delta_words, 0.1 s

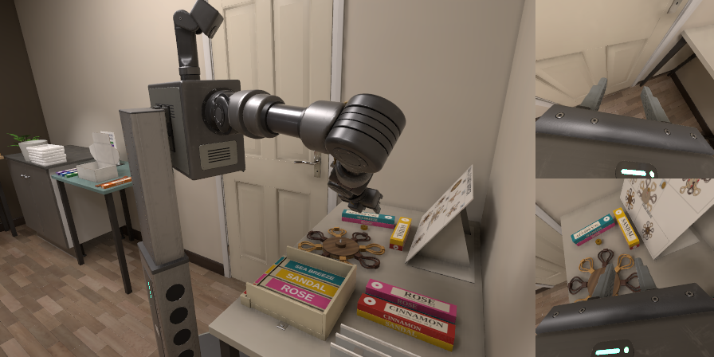R 309 373 850, 54 64 54, 71 0 -71, 36. L -162 415 1538, 70 64 32, 41 0 -91, 60. Base. Camera 1423, -1 30 95, 100 4 0

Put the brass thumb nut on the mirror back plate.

R right 6 down 11 away 19 tipnear 3 ccw 1 tipleft 1 L right 0 B500500500
